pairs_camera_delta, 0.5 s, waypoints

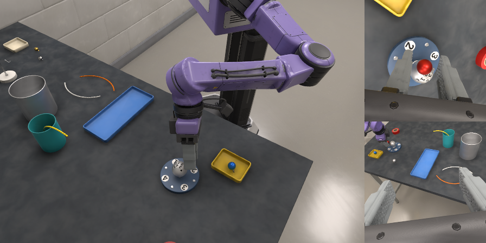R -176 -562 867, -11 96 -26, -99 -9 6, 94. L 22 96 679, 5 92 40, -15 40 -90, 37. Camera 636, -1 -67 -75

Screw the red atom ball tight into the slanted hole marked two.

R: position x=+0 y=+0 z=+0 | L: position x=-2 y=-1 z=-1 rotation rx=+8.5 ry=+4.5 rz=-30.9 grip=-6
